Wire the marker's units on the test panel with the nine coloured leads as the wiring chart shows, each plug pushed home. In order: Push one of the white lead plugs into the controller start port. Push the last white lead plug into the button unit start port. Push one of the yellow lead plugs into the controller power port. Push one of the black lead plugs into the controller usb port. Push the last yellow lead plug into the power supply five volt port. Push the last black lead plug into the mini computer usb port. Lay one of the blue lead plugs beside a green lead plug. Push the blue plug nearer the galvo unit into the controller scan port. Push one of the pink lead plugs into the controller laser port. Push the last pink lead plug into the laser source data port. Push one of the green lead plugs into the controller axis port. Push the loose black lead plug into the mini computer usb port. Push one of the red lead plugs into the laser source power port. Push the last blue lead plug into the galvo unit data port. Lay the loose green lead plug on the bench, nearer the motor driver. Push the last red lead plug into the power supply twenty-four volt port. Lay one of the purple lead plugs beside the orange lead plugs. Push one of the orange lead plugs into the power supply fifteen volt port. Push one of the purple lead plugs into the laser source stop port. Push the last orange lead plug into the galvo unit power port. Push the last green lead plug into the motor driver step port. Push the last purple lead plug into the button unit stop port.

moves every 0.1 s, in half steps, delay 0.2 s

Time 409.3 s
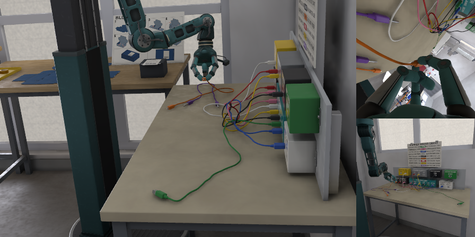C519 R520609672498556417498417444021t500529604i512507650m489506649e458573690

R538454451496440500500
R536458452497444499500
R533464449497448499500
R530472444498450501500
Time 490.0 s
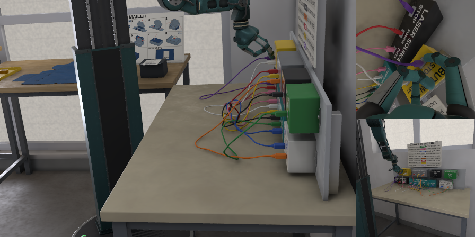C519 R580600689567574493574433493039t500529605i523514651m476514651e492535672

R498500501
Rt500501502
R498498501
R487488501t500500501
R469478504
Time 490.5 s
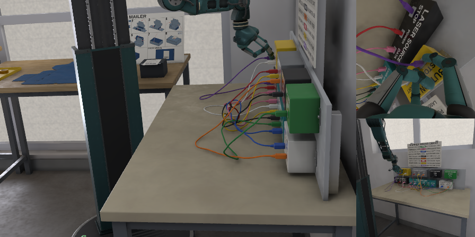C519 R579599689567574493574433493038t500530607i522513652m478513652e491535672

R437468505502500504500
R406466503501502508500
R383482496501504506500
R378500489501506502500
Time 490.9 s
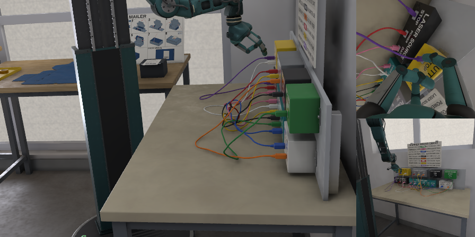C519 R567594690565576494575435492038t500529607i522513652m478513652e481543670

R399510487500506500500
R430510489
R465506495
R488504498
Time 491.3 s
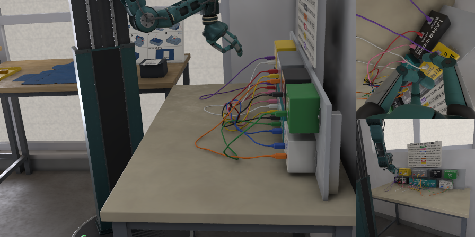C519 R546594687564576492575435490037t500529607i522513652m478513652e463552666

hold
hold
R492492477502494499500t500488520i496498500m504497500
R481484451505486496500t500451543i501500500m499500500
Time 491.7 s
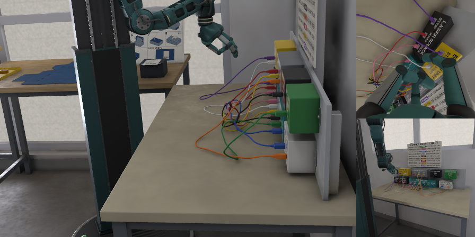C519 R545595687564576492576435490037t500529607i522513652m478513652e462553665

R467478423505478491500t500443540i506504500m494504500
R456474406504474490500t500455521i512507500m488507500
R446472399501472487500t500471505i515508500m485508500
R442474401496474486500t500479501i516509500m484509500
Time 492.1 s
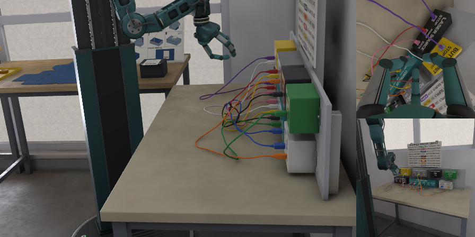C519 R539590673568573504573432498041t500475651i527515653m473515652e451556658

R441474401491478489500t500478501i516509500m484509500
R440474404489482489500t500479501i516509500m484509500
R439474407487486490500t500481500i516509500m484509500
R436474406483490492500t500482500i516509500m484509500
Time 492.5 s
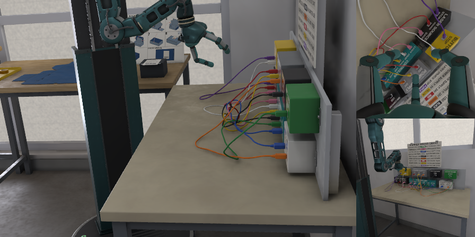C519 R527584652573567514566426513090t500447653i546527653m454527653e436557655

R435472408481492495500t500483500i516509500m484509500
R431472410479492496500t500483500i515509500m485509500
R432470412477494497500t500487499i512507499m488507499
R434470415476496499500
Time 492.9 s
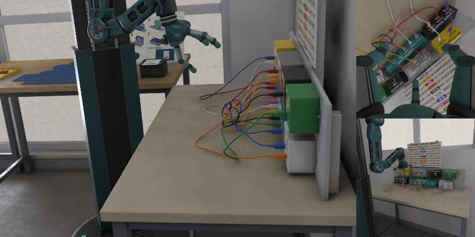C519 R513578633575565512561425527137t500423653i567538653m434538653e429557659

R444476430479498502500
R459482450484500503500t500499500
R476490469490502502500
R486494482494502501500
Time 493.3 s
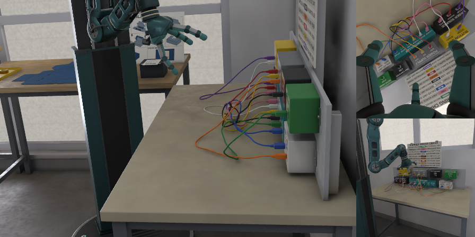C519 R502573618575566505560430539148t500416652i573542652m427542652e429557662

hold
hold
hold
hold
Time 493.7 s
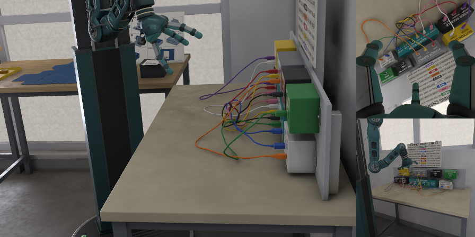C519 R500572616575566502560431540148t500416652i573542652m427542652e429557662

hold
R499500498
hold
hold
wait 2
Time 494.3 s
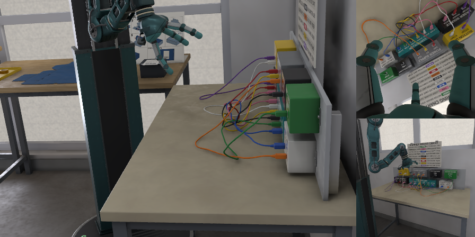C519 R500572615575566502560431540148t500416652i573542652m427542652e429557662

hold
hold
hold
hold
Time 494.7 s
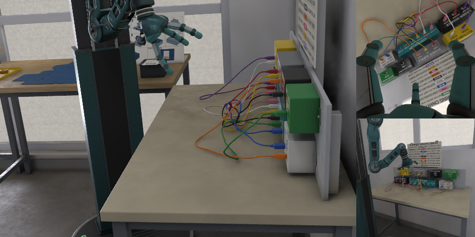C519 R500572615575566502560431540148t500416652i573542652m427542652e429557662

hold
hold
hold
hold
